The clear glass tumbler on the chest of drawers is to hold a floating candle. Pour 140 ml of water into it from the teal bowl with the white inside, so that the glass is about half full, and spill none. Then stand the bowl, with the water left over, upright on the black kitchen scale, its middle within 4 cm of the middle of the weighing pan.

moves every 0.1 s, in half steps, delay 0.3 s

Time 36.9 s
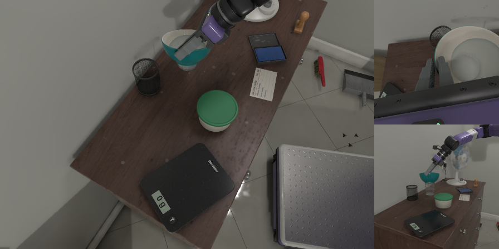C563 R497631371436577498525523594011e613554411

hold
hold
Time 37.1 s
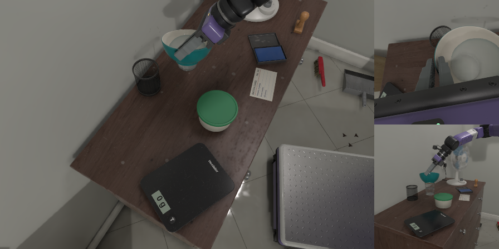C563 R497631371436577498525523594011e613554411

hold
hold
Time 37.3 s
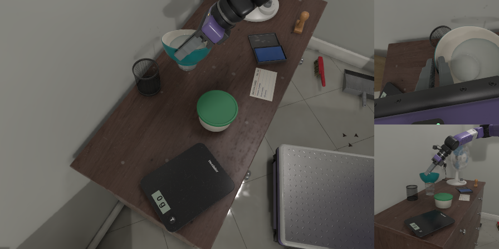C563 R497631371436577498525523594011e613554411

R502494492
R503494482
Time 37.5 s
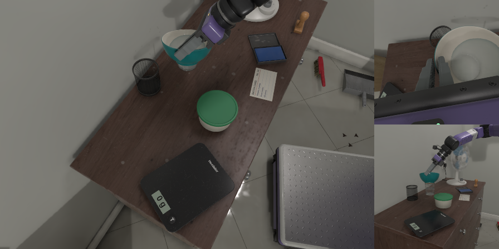C563 R497631371436577498525523594011e613554411

R504492468504500500500
R506492454508500500500
